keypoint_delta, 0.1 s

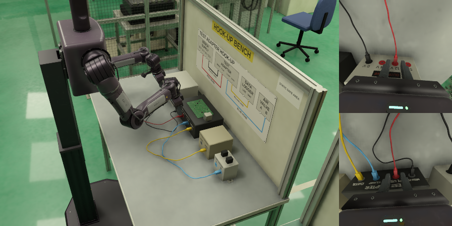R 57 1149 1489, 22 97 8, -36 0 93, 29. L -46 1148 1747, 24 97 9, -36 0 93, 29. Base. Camera 1237, 0 61 79, 100 0 0

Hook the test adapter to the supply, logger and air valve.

R472481490506498501506498501 L468482487514495507514496507 B500500500
